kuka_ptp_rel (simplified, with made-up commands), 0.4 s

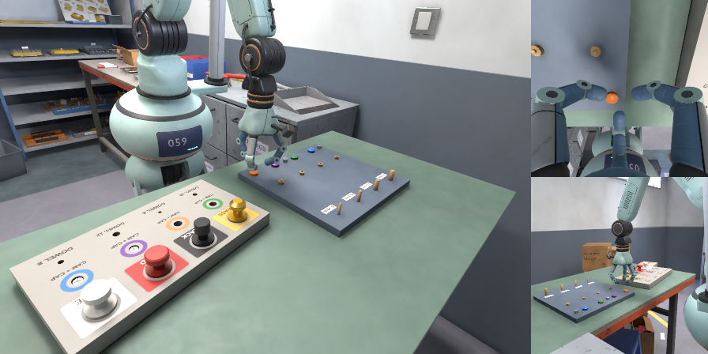R joints -10 28 122 -6 23 127, 383 68 58, -1 -2 -100, -37 -93 2, 36, tips 0 -26 132, 22 13 133, -22 13 133. Torso joints 282. Base. Camera 922 -316 383, -70 53 -47, 59 81 4

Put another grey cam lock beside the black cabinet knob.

PTP_REL {A1 -12.12, A2 1.47, A3 0.48, A4 -2.77, A5 -1.64, A6 14.22}
